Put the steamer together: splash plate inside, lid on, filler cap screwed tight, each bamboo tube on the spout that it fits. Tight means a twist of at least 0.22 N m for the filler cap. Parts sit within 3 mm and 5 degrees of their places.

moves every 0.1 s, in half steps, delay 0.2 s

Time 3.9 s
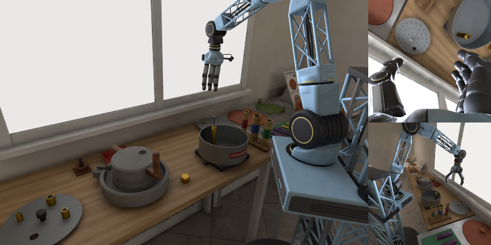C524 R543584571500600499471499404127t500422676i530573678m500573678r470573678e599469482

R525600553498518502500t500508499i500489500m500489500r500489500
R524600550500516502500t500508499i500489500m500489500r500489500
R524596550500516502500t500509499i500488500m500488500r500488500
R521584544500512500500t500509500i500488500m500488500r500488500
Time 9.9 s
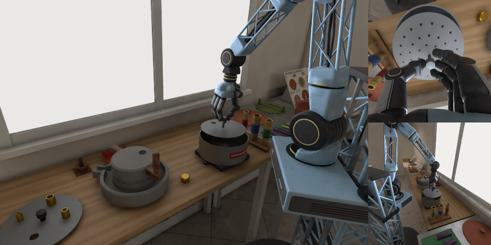C524 R552608513494600498406494466019t500479675i530514676m500522678r470515676e608459449

hold
hold
R504500493i500499500m500488496r500499500
R506504483
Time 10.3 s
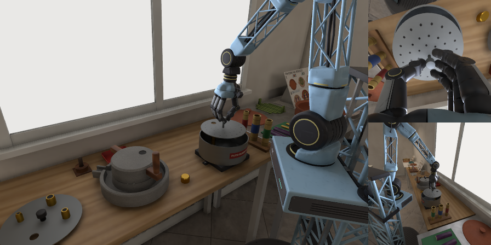C524 R552608513494600498406494466019t500480676i530514676m500522679r470514676e608459449

R504506480
R503506486500498500500
R501506494
R500508498
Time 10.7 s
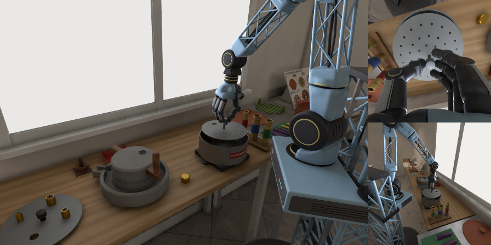C524 R553609510494600498406494466018t500480676i530513676m500522679r470513676e609459447

R500512500
R500514500
hold
hold
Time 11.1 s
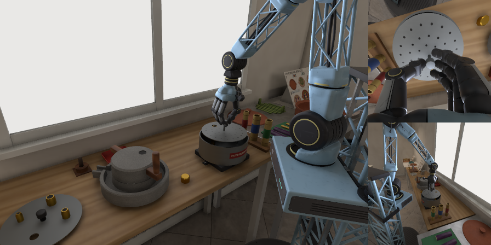C524 R553611510494600498406494465019t500480676i530513676m500522679r470513676e608459448

hold
hold
hold
R500510500
